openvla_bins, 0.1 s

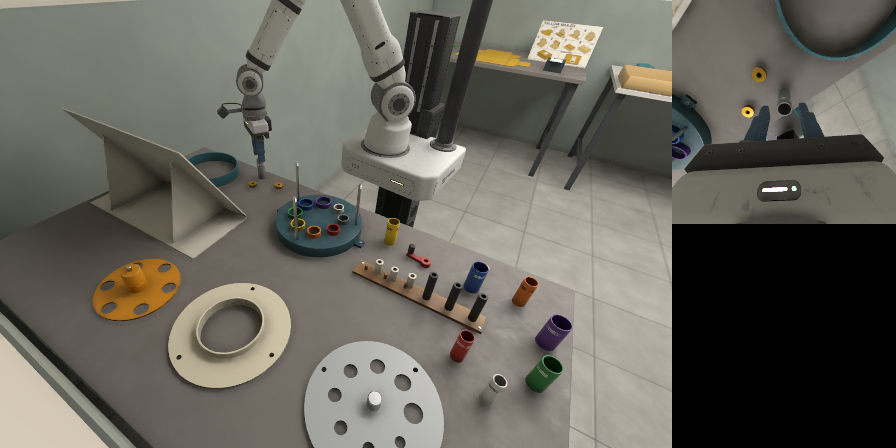R -243 -221 1031, -4 77 63, -45 -58 68, 41. Base. Camera 578, 5 -77 -63

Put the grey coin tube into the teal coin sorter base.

128 130 129 128 128 128 96 128 128 128
